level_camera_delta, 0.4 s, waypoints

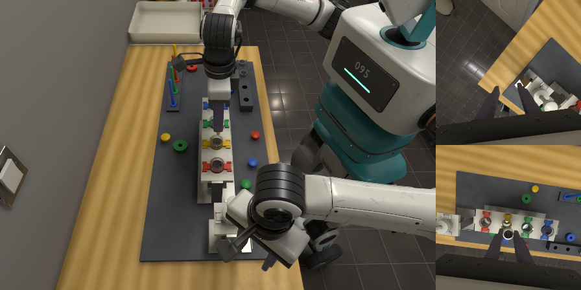R 11 551 504, 1 100 1, -2 -1 100, 29. L 85 582 175, 0 100 0, -76 0 65, 50. Base. Camera 777, 1 79 61, 100 -2 0

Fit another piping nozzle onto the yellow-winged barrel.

R496508493499500501495 L500500501
